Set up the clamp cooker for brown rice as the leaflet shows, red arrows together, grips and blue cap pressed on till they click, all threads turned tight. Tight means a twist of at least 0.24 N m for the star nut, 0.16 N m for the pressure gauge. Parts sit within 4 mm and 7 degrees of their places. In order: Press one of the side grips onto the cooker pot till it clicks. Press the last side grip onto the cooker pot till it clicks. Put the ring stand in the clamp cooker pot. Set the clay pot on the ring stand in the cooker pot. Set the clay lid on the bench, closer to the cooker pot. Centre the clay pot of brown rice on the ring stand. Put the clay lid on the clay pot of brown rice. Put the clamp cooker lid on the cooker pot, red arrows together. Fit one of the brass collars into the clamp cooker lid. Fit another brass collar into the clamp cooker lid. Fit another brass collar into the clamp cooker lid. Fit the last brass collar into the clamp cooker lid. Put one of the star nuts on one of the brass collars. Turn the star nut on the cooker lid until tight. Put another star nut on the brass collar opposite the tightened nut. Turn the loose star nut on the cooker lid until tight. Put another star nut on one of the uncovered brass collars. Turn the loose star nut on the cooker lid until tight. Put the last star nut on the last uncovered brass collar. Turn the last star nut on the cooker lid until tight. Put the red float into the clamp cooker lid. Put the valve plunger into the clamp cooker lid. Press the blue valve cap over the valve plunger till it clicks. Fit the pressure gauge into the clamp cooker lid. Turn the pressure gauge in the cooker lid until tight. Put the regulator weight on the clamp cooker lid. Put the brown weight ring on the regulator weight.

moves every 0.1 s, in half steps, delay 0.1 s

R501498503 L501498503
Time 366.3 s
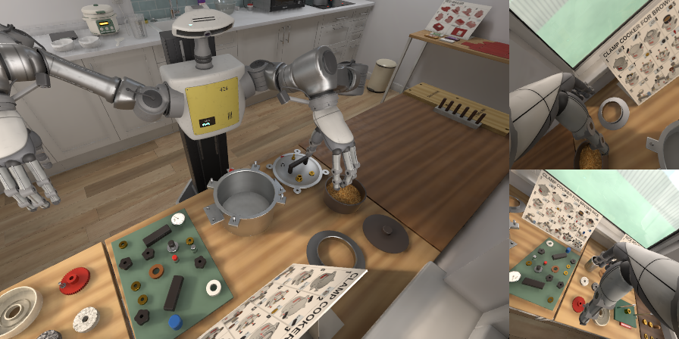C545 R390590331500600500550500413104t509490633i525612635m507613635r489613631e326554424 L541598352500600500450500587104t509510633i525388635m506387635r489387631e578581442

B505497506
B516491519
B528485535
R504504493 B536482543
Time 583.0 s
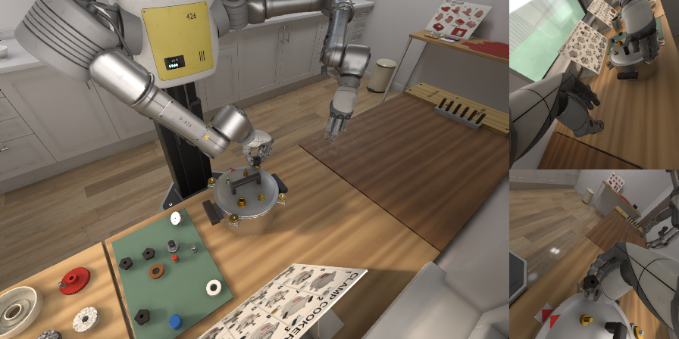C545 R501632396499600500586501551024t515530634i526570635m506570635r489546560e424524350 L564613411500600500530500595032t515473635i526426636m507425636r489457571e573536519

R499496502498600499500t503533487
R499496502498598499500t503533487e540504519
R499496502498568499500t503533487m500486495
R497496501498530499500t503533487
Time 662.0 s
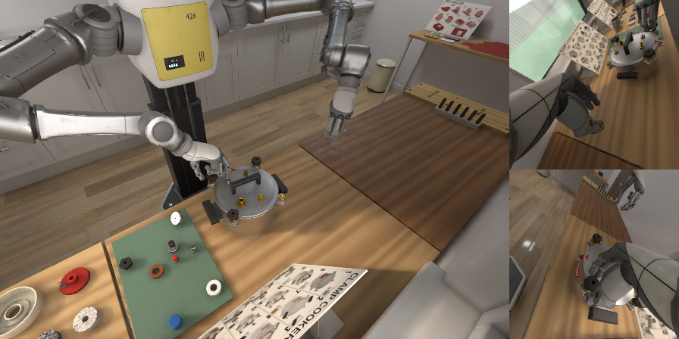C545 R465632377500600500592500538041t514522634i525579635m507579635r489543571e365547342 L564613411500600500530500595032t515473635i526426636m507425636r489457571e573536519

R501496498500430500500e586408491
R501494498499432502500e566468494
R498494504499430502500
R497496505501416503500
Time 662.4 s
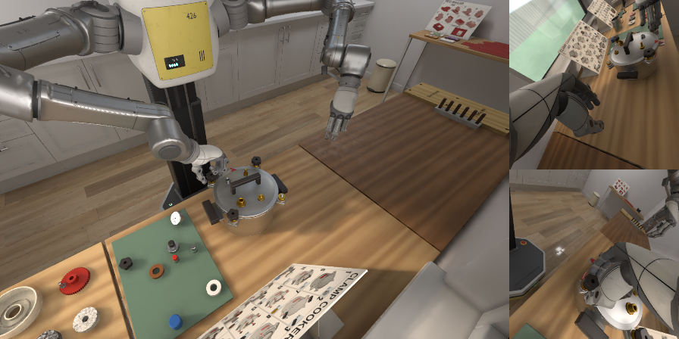C545 R465632377500600499563501577040t514523634i525579635m507579635r489543571e378537340 L564614411500600500530500595032t515473635i526426636m507425636r489457571e573536519

R498496504502400501500
R500496504504390502500e593538500
R500498504501388503500
R501498503498388504500e608516510
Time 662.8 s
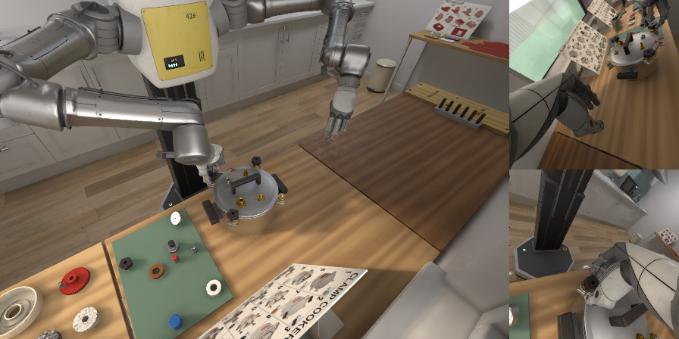C545 R465632377501600500497500600040t514523634i525579635m507579635r489543571e393544340 L564614411500600500530500595032t515473635i526426636m507425636r489457571e573536519

R498498504498388504500
R499498502498390504500e599504519
R499498502499390502500t500502500i500499500m500499500
R497498501499388502500t501505500i500495500m500495500
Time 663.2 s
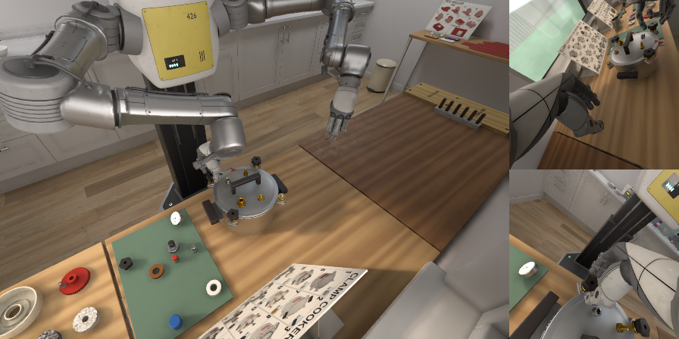C545 R465632377501600500427500568040t514523634i525579635m507579635r489543571e412545343 L564614411500600500530500595032t515473635i526426636m507425636r489457571e573536519

R497498501497394501500t501508500i500492500m500492500e562496519
R497500501497430501500t501505500i500495500m500490500
R499498502497476501500t500499500i500495500m500495500
R497500501497536501500t500503499i500497499m500499499
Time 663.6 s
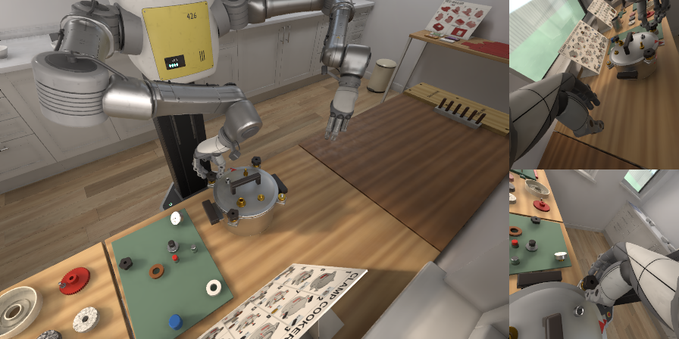C545 R465631377500600501401500515028t515528635i526573636m507571636r489543571e419545345 L564613412500600500530500595032t515473635i526426636m507425636r489457571e573536519

R496500500498584499500t501515496i499492498m500496498r500501498
R496500498500610500500t502524493i498488497m499490496r500500497e442506481 Le501502494
R496498498502618501500t503529490i498487496m499488495r500500497
R496498500501618498500t503528491i498487496r500500497e414498479
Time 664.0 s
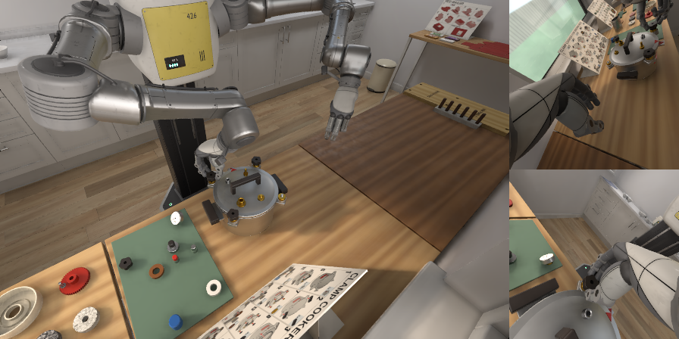C545 R465632377500600499419501559026t515529634i526571635m507570635r489544570e413546343 L564614411500600500530500595032t515473635i526426636m507425636r489457571e573536519

R494498499501618498500t503528491i498486496m500489496r500500497
R494498499501618498500t502528491m500489496r500500497e401490486
R494498499501618498500t502529490r500500497
R493498501501616498500t502528491r500501497e406476498
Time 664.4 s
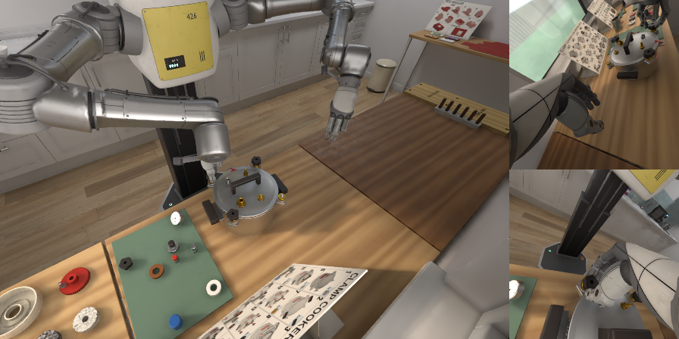C545 R465632377500600499490501600025t515529634i525571635m506569635r489543566e394544340 L564613411500600500530500595032t515473635i526426636m507425636r489457571e573535519

R493500501501614498500t502528491r500501497e419462502
R493500501502598496500t502528491r500501497e447448506
R495498502502578496500t502527491r500501498e460470506
R494498506501566498500t502526491e444528504
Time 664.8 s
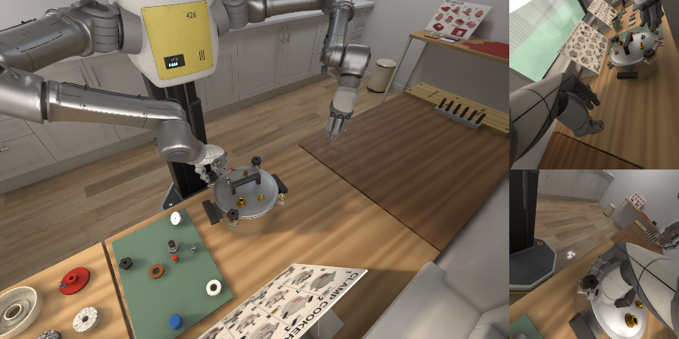C545 R465632376499600499568501573025t515530634i525572636m506570635r489545562e377534340 L564614412500600500530500595032t515473635i526426636m507425636r489457571e573536519

R494498506501560498500t501518495i499490497m500493497e427574504
R494498506500542496500t500505499i500498499m500498499e443570506 Le501500494
R495498504500524496500t500499500i500501500m500501500r500499501
hold
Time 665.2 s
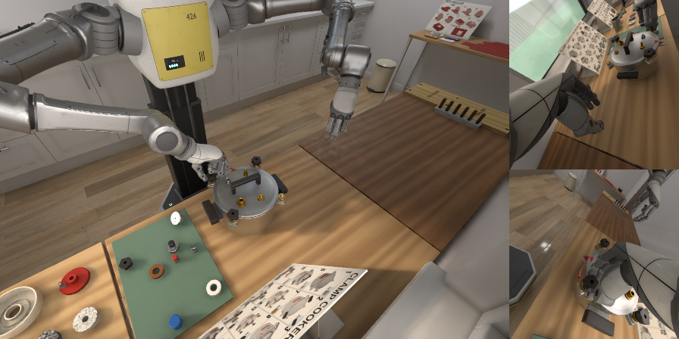C545 R465632377499600500589501545027t515529634i526573635m506571635r489545561e366546341 L564613411500600500530500595032t515473635i526426636m507425636r489457571e573535519

R497498505i500501500m500500499
Rt500500499i500501500m500500499
Rt500497500i500504500m500503500
Rt499494500i500506500m500507501r500500503
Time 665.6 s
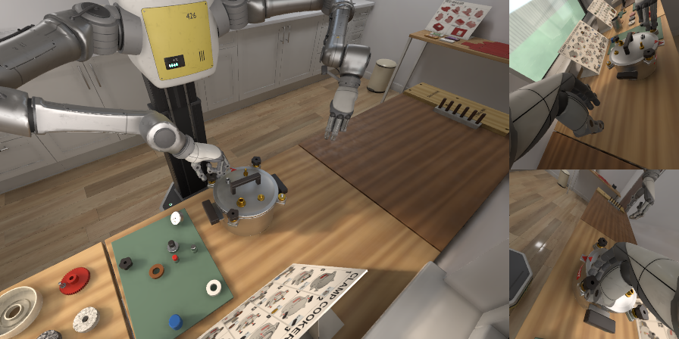C545 R465632377500600500590500543030t515526634i526574636m506572635r489544562e365547342 L564613411500600500530500595032t515473635i526426636m507425636r489457571e573535519

Ri500504500m501507501r500499506
Rt500497500i500502500m501504500r500499506
R499500502500492500500t500501500r500500506
R499500502500466500500t500501500
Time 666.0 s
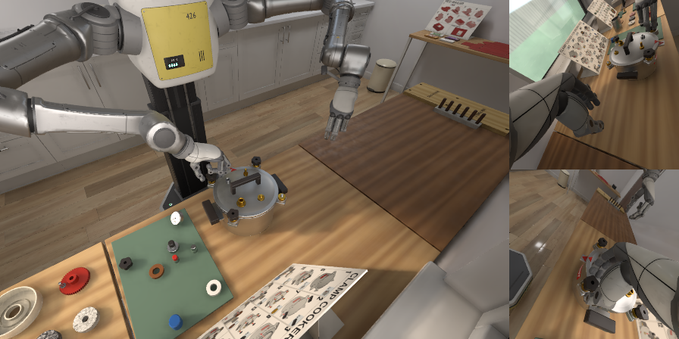C545 R465632377500600500590500543041t514521634i526579636m507579635r489543568e366546342 L564613411500600500530500595032t515473635i526426636m507425636r489457571e573535519

R497500501499444502500e570422492
R501498498499430502500r500500501e567454493
R502496501499420502500
R499494506502410501500
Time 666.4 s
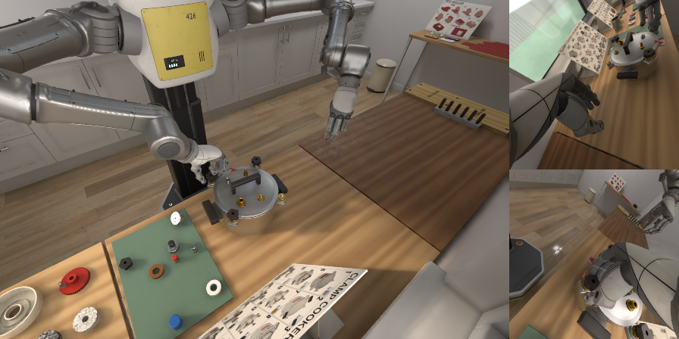C545 R465632376500600499566501575040t514522634i526579636m507579635r489544571e377537340 L564613411500600500530500595032t515473635i526426636m507425636r489457571e573535519

R496496507502404501500
R497496505502400501500t500502500i500497500m500498500
R498498504501398503500t501506500i500494500m500495500e595528501
R501498503500408504500t501509500m500492500
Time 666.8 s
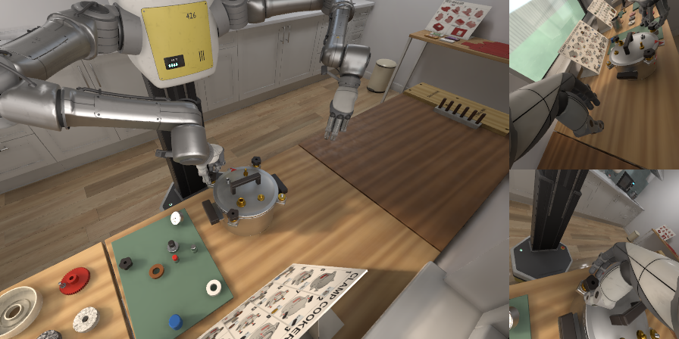C545 R465632377502600500503500600038t514523634i526577636m507578635r489544571e391544340 L564613411500600500530500595032t515473635i526426636m507425636r489457571e573535519

R501498503500442504500t501505500i500494500m500495500
R497498501499488502500t500499500i500494500m500495500
R495498502499546502500t500502499i500499500m499500500e467496494
R496500500500592500500t501514496i499495498m499495498r500500499
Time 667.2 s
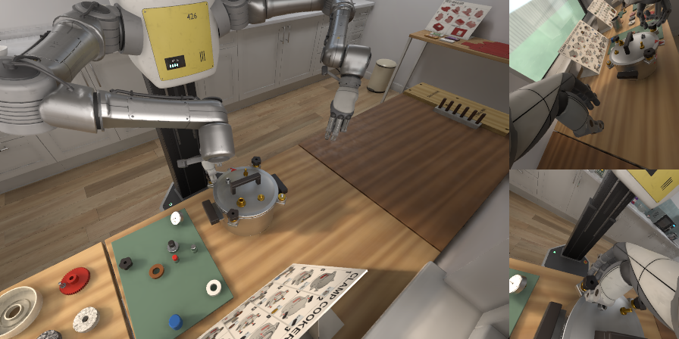C545 R465632377500600500475500597029t514526635i526571636m507571635r489544571e395545340 L564614411500600500530500595032t515473635i526426636m507425636r489457571e573535519

R496500498500614500500t503526493i498491497m499491496r500500497e409474497
R494500499498614499500t503530490i498487495m500488495
R496498500499596497500t503528491i498486496r500500497
R496498503501578498500t502527491i498485495r500500497e461460504
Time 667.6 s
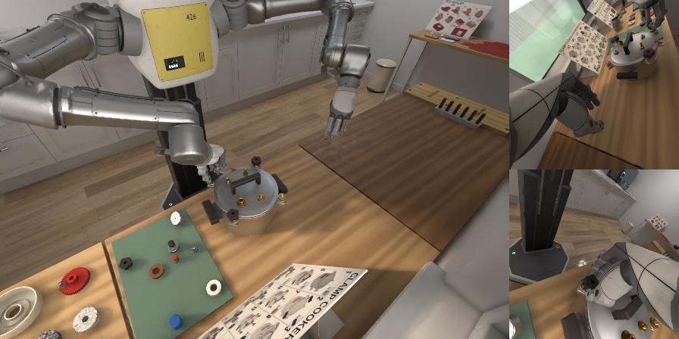C545 R465632377499600499549502587025t515530634i526572635m506570634r489544568e379538340 L564613411500600500530500595032t515473635i526426636m507425636r489457571e573536519

R496498503501570498500t502527491r500500497
R495498504501568498500t502527491r500500497e439534504
R494498506500570496500t502527491r500501497
R495498504500574496500t502527491r500501497
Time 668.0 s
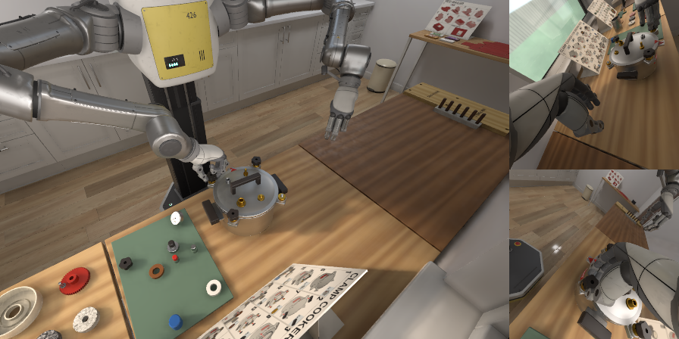C545 R465632377498600500585502553025t515529634i526571635m507570634r489544565e368543341 L564614411500600500530500595032t515473635i526426636m507425636r489457571e573535519

R495498504500564496500t501514496i499493498m500494498r500500499
R496498503499542497500t500499500i500499500m500499500r500499502
R498498504499520497500i499500500m500500499
Rt500499500i499500500m500500499
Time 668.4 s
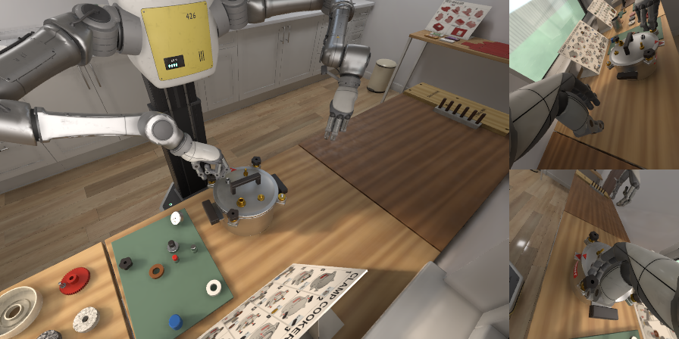C545 R465632377499600500598501517027t515528634i527573635m507571635r489544564e360556343 L564613411500600500530500595032t515473635i526426636m507425636r489457571e573535519

Rt500499500i500501500
Rm500501500
R497498501500502500500t499495499i500505499m500504500
Rt499495500i500506500m500507501r500500503
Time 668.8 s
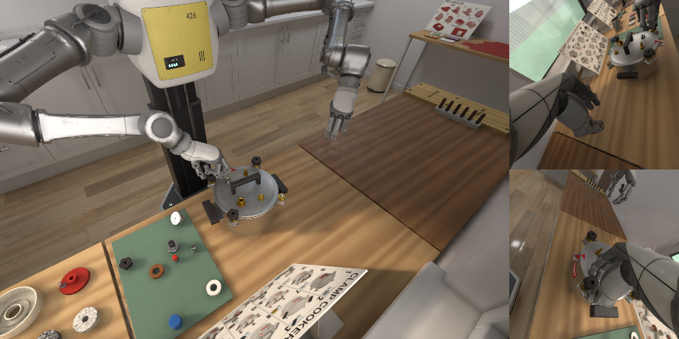C545 R465632377500600500599500516030t515527634i526574635m507573634r489544565e360557344 L564613411500600500530500595032t515473635i526426636m507425636r489457571e573535519

Rr500500505
Ri500502501m500503501
R499500502500480500500r500500503
R498500504500448500500t500501500
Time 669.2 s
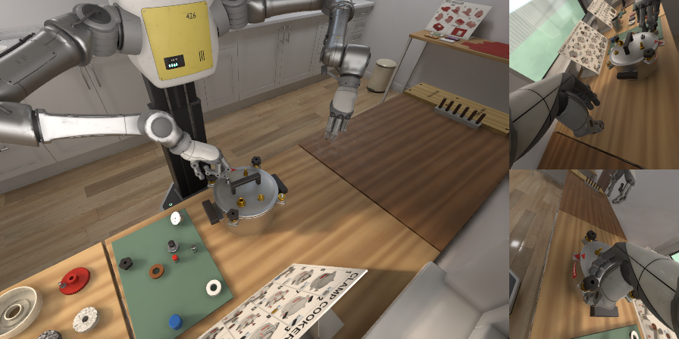C545 R465632377500600500599500516041t514522634i526579636m507579635r489544570e360555343 L564613411500600500530500595032t515473635i526426636m507425636r489457571e573535519

R498498504500426500500r500500501
R500496500500426500500r500500501
R502496496499432502500e583414492
R501496498499436502500e555480495
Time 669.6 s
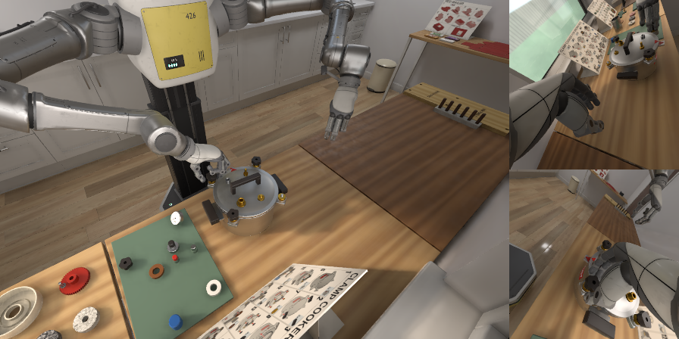C545 R465632377501600499580500561040t514523634i526579636m507579636r489543571e374536341 L564614411500600500530500595032t515473635i526426636m507425636r489457571e573535518

R498496504501428503500e540534494
R495496504501410503500
R495496504502394501500
R500498504503388504500e598536498
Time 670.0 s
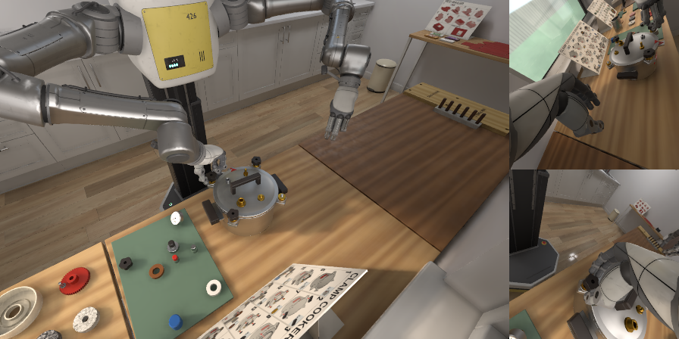C545 R465632377501600499534501594040t514523634i526579636m507579636r489543571e384543339 L564613411500600500530500595032t515473635i526426636m507425636r489457571e573535519

R502498505501386503500
R500498504501386503500e610512511
R498498504498386504500
R497496501498388504500
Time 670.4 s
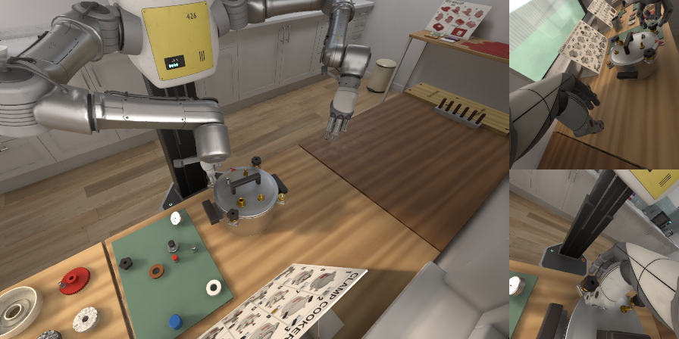C545 R465632377501600501456500590040t514523634i526579636m507579636r489543571e404546341 L564614411500600500530500595032t515473635i526426636m507425636r489457571e573536519

R497496501498388504500t500503500i499495500m500497500e588502522 Le502502492
R497500501497386501500t501506500i499493500m500493500
R499500502497402501500t501509500i500493499m500490499
R497500501497444501500t501504500i500493499m500494499
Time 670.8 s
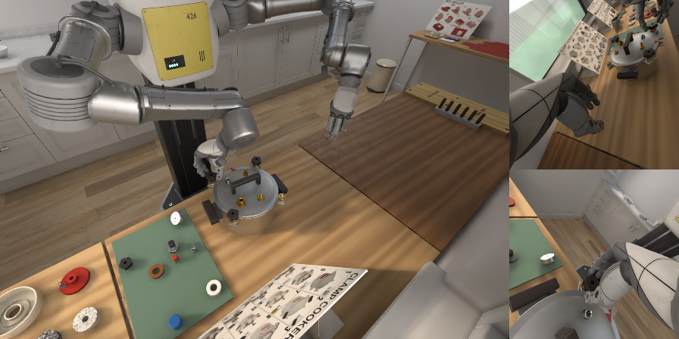C545 R465632377501600501405501531031t515526634i525574636m507574636r489543571e417546345 L564613411500600500530500595032t515473635i526426636m507425636r489457571e573536519

R496498500497498501500t500499500i500498500m500498500e508496502
R496498500499558502500t500508498i499494499m500497499r500500499e480498491
R497498501500598500500t502520494i499490497m500492497r500500497
R498498499500614500500t503530490i498486495m500488495
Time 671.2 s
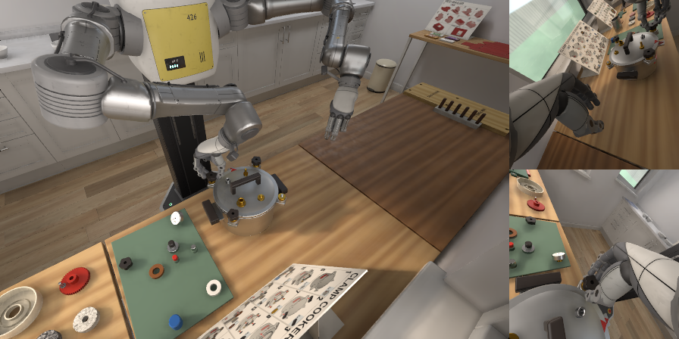C545 R465632377500600500409500542027t515528634i526572636m507571635r489544571e414546344 L564613411500600500530500595032t515473635i526426636m507425636r489457571e573536519

R496500498500618500500t503528490r500500497e418506479
R496498500501618498500t503528491i498485496m499488496r500500497e410496482
R494498499501618498500t503527491i498485496r500500497
R493498501501618498500t503528491r500500497e397488488
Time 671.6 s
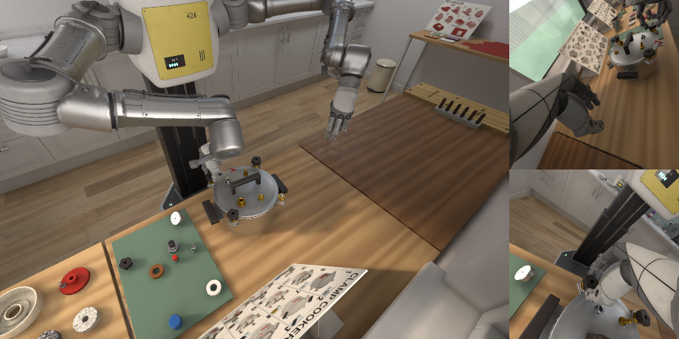C545 R465632377500600499470501595025t515529634i526571635m507570635r489544567e396546340 L564614411500600500530500595032t515473635i526426636m507425636r489457571e573536519

R494498499501616498500t503528490r500501497
R494500499501618498500t503527491r500501497e411466500
R494500499499612497500t502526492i498486496m500490496r500501497e434450506
R494498499500592496500t502525492
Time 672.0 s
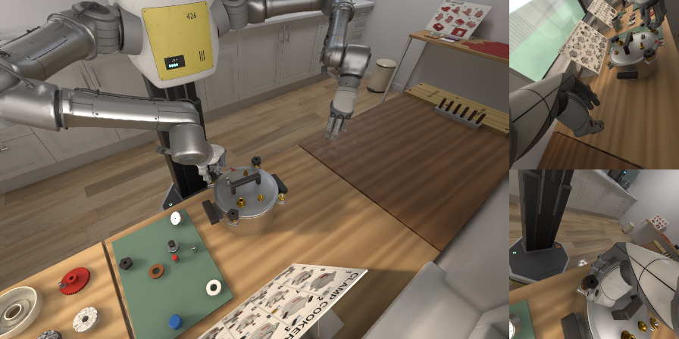C545 R465632377498600499551502586025t515530634i526571636m506570635r489545563e379538340 L564613411500600500530500595032t515473635i526426636m507425636r489457571e573535519

R494498503502576496500t502524492r500501498e443510506
R495498504502566496500t502519495i498489497m500492497e429564505
R495498504502550496500t501508498i499496499m500497499r500501500
R494498503500530496500t500501500i500501500m500501500r500499501
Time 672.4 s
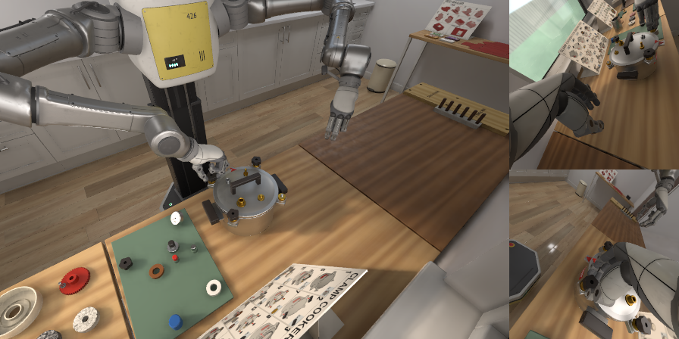C545 R465632377499600500588501548025t515529634i527571636m507570635r489546561e367545341 L564614411500600500530500595032t515473635i526426636m507425636r489457571e573535519

R495498504499514497500t500499500
Ri500501500
Rt500499500m500500499
Rt500498500i500502500m500502500
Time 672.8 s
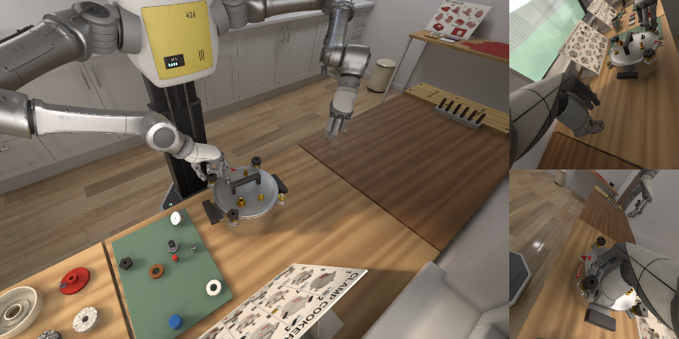C545 R465632377500600500592500540029t515527634i527573636m507572636r489545562e364548342 L564613411500600500530500595032t515473635i526426636m507425636r489457571e573535519

Rt499495500i500506500m500506500r500500502
Rt499494500i499506500m500508500r500499506
R498500504t499497500i499504500m500505500r500499506
Rr500499506
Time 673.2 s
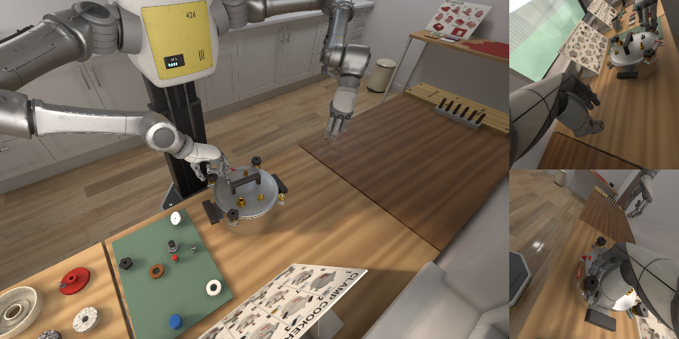C545 R465632377500600500592500540040t514522634i526579636m507579635r489544566e364548342 L564613411500600500530500595032t515473635i526426636m507425636r489457571e573535519

Rm500499500r500500504
hold
hold
R498500504500472500500i500499499r500500501
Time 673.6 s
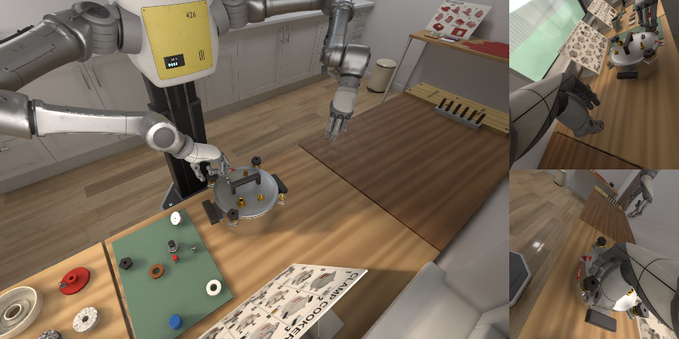C545 R465632377500600500592500540041t514522634i526579636m507579635r489543571e364548342 L564613411500600500530500595032t515473635i526426636m507425636r489457571e573535519

R498500504499444502500
R501498498497432501500e579426492
R501496498499426502500e553496494
R498494504502416501500e544544494
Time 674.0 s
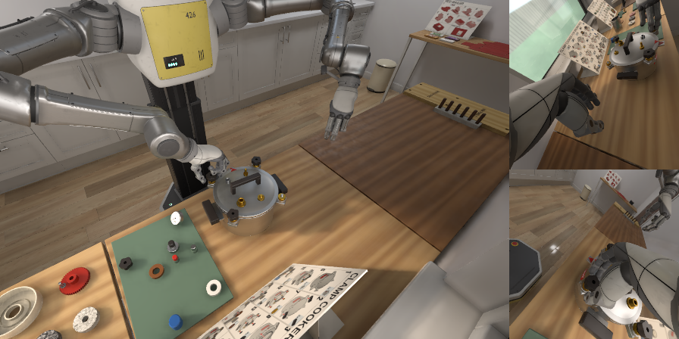C545 R465633377500600498571501571040t514522634i526578635m507579635r489543571e376538340 L564614411500600500530500595032t515473635i526426636m507425636r489457571e573536519

R497494505504406502500
R497496505501398503500
R500496504501394503500t501504500i500498500m500497500e597530502
R501498503501394503500t501507500i500494500m500493500
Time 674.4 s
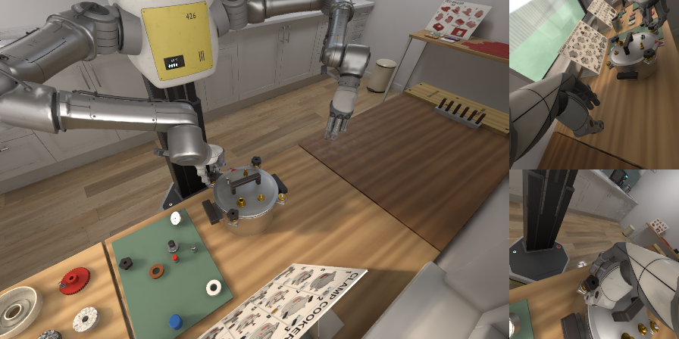C545 R464632377501600499511501599040t514522634i526578635m507579635r489543571e389546339 L564613411500600500530500595032t515473635i526426636m507425636r489457571e573536519

R499498502501416503500t502510500i500491500m500490500e584512508
R499498502499456502500t500501500i500496500m500495500
R496498503499512502500t500499500i500496501m500496500
R495498502499568502500t501507499i499498500m500497499e446496494
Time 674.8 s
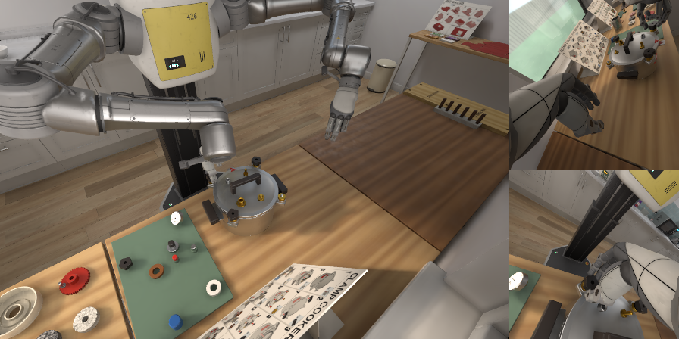C545 R465632377501600500465500594029t514526635i526572635m507571636r489543571e398547340 L564614411500600500530500595032t515473635i526426636m507425636r489457571e573536519

R494498499500602500500t502519495i499493498m500493497r500500497
R494500499498616499500t503530491i498489496m499489495e406474498
R496500500500610500500t503531490i498487496m499488495r500500497
R495498502501594498500t503529490m499486495r500500497
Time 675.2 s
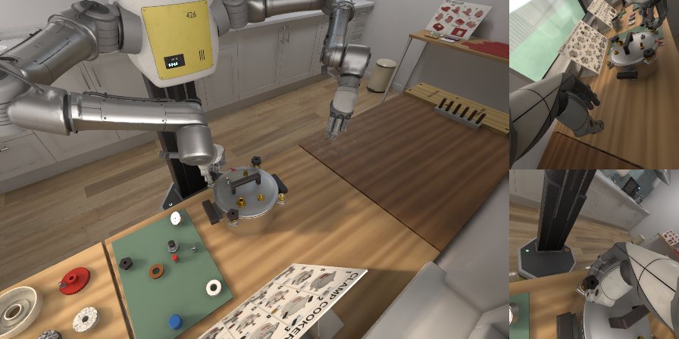C545 R465632377499600499535502594025t515529634i526570635m506570635r489543569e381543340 L564614411500600500530500595032t515473635i526426636m507425636r489457571e573535519

R496500500499584497500t503529490i498486496m500487495r500500497
R495500504499578497500t503528491r500500497e440516507
R495498504502578496500t502528491r500500497e426564511 Le501506494
R494498503502578496500t502528491i498487496r500501497
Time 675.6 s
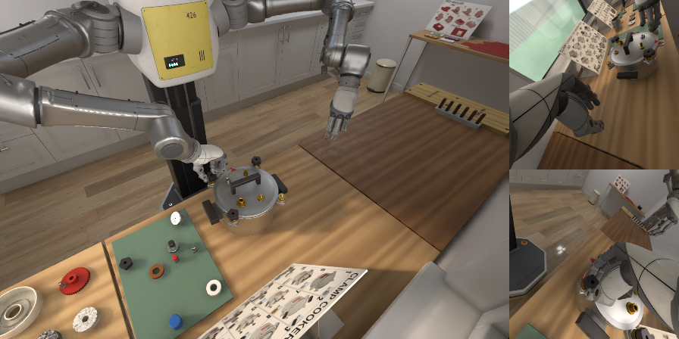C545 R465632377498600499581502558025t515529634i526570635m506570635r489543565e368546341 L564614411500600500530500595032t515473635i526426636m507425636r489457571e573536519

R494498503500566496500t501514496i499494498m500493497r500500499
R495498504499542497500t500499500i500499500m500499500r500500502
R498498504499520497500i499500500m500500499
R498498504t500499500i499500500m500500499
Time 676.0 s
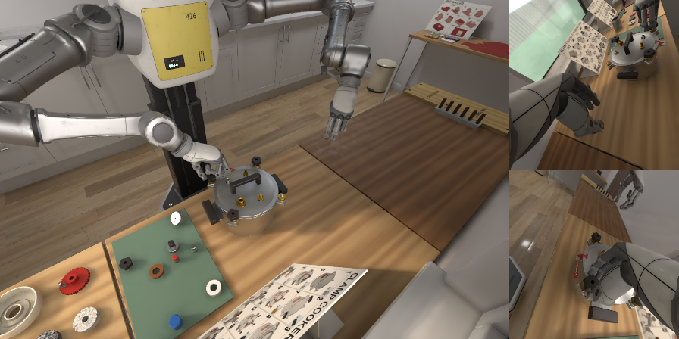C545 R465632377500600500597500523027t515528634i526572636m506571636r489544565e360558344 L564613411500600500530500595032t515473635i526426636m507425636r489457571e573536519

Rt500499500
Ri500501500m500501500
Rt499496499i501505499m500504500
Rt499495499i501508499m500508500r500500503
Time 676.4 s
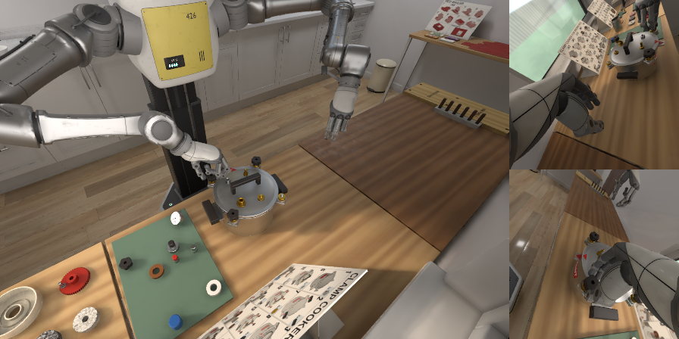C545 R465632377500600500598500521031t514526634i526574636m506574635r489544566e359558344 L564613411500600500530500595032t515473635i526426636m507425636r489457571e573536519

Rt499496500i500506500r500500504
Ri500502500m500503500r500500504
R499500502500482500500r500500503
R498500504499452502500t500501500i500499500
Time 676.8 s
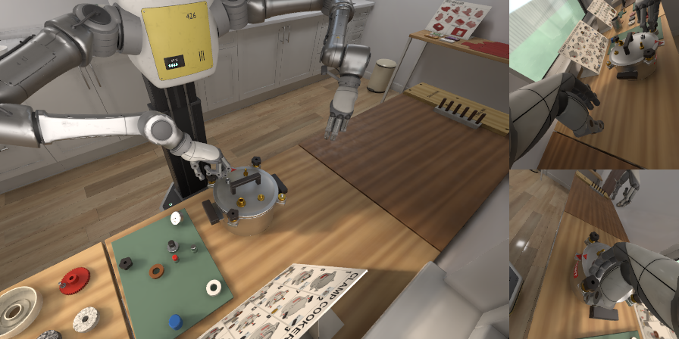C545 R465632377500600500597500526041t514522634i526579635m506579635r489544570e360557344 L564613411500600500530500595032t515473635i526426636m507425636r489457571e573536519

R499500502499428502500
R501498498500422500500e584398483 Le500500496
R501496498500422500500e571450490
R499494502501420503500
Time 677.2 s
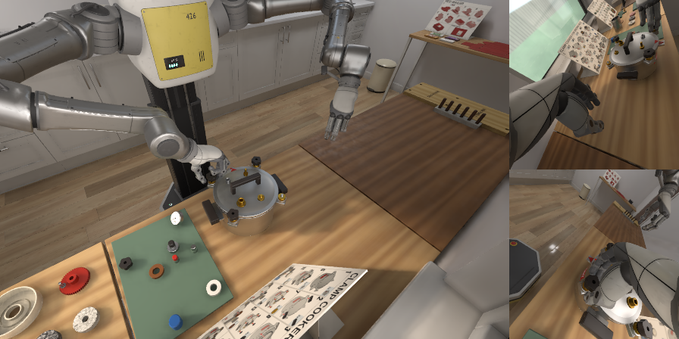C545 R465633377501600499575500566040t514522634i526579635m506579635r489544571e370543341 L564614411500600500530500595032t515473635i526426636m507425636r489457571e573536519

R497494505501408503500
R498494504502396501500
R498498504503388504500
R500498504501386503500e606524504
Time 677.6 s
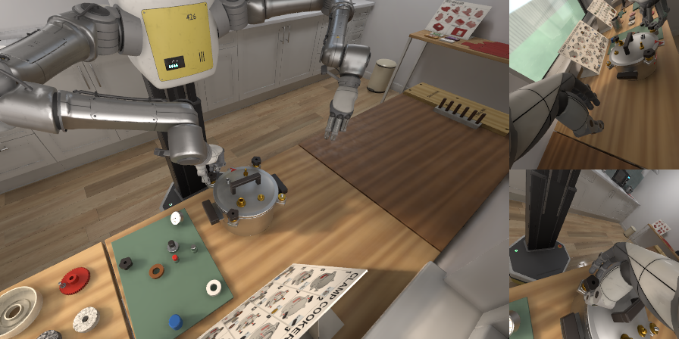C545 R464632377502600499518501598040t514523634i526579635m506579635r489544571e382544339 L564613411500600500530500595032t515473635i526426636m507425636r489457571e573536519

R501498503501384503500
R499496502498386504500
R496498503498386504500e602504520
R499498502496386503500t500501500e597484522
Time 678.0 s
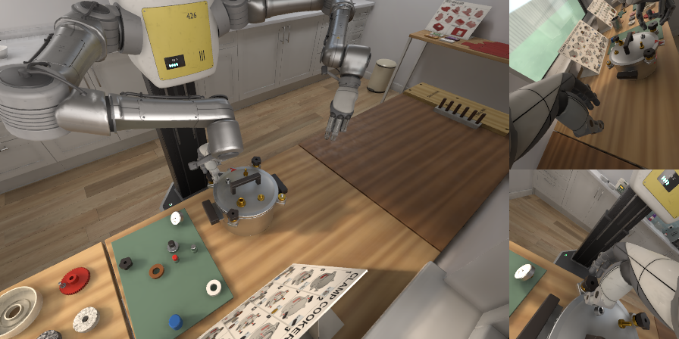C545 R465632377501600501432500574040t514523634i526579635m506579635r489544571e407548342 L564614411500600500530500595032t515473635i526426636m507425636r489457571e573535519

R499498502497386501500t501504500i500496500m500496500e584482524
R497498501497388501500t501508500i500492500m500493500
R497498501497422501500t502510500i500490500m500490500
Rt500505499i499499500m500499500
